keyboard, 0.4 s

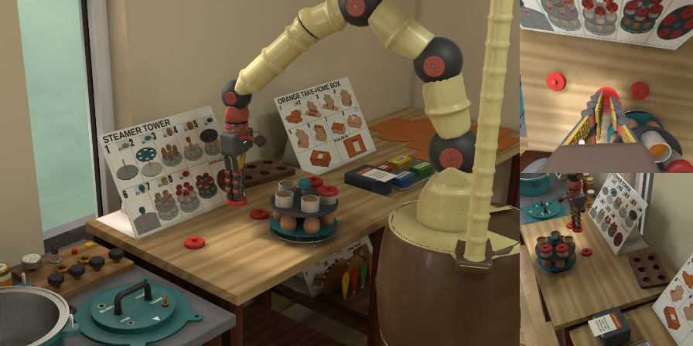R -62 817 1974, -1 100 0, 56 0 83, 14. Base. Camera 928, 0 36 93, 100 0 0

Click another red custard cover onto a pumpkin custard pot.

> d60 r55 s22 x7
